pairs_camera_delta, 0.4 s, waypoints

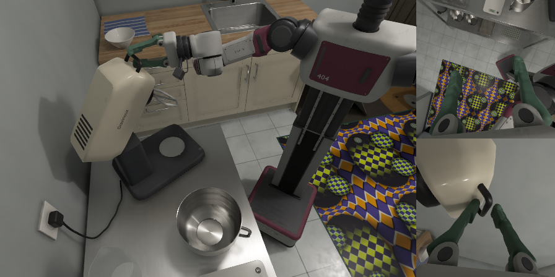R -202 -228 680, -99 17 2, -11 -57 -82, 25. L 584 -96 432, -32 79 53, -71 -57 42, 100. Camera 878, -2 -63 -78

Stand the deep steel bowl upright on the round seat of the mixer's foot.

R: position x=+15 y=-3 z=+0 | L: position x=+0 y=+0 z=+0
